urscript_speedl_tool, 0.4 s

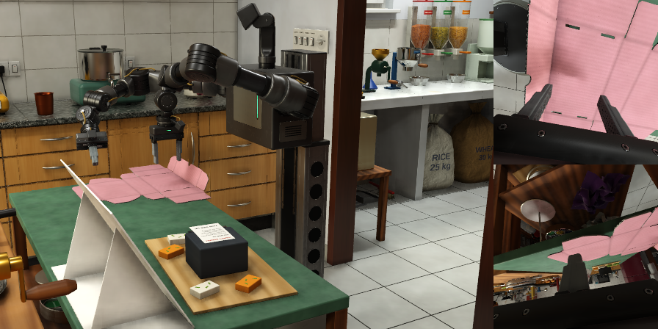R -549 560 2127, 27 64 -72, 94 -1 35, 0. L -277 531 2063, 0 100 0, -88 0 -48, 74. Base. Camera 618, 0 26 97, 100 0 0

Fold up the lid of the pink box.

speedl(in_tool([0.000, 0.000, 0.000, 0.00, 0.00, 0.00]), a=5) # right
rq_move(255) # right
speedl(in_tool([-0.010, 0.014, 0.117, 0.00, 0.00, 0.00]), a=5) # left
rq_move(83) # left
set_base([0.000, 0.000, 0.000])
